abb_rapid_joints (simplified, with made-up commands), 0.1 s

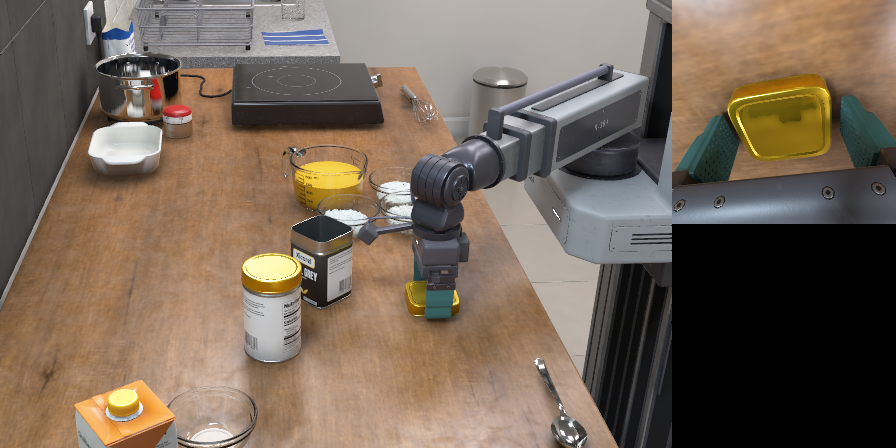R joints -42 37 37 0 -90 42, 402 316 19, 0 0 -100, 0 -100 0, 94. Torso joints 632. Camera 665 1523 738, -9 -89 -44, -100 9 2
MoveAbsJ [-41.9,36.6,36.6,0.0,-90.2,42.1], v10, fine, tool0;
g_MoveTo 94.0;
Set_torso [632.4];

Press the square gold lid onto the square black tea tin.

Set_torso [626.4];
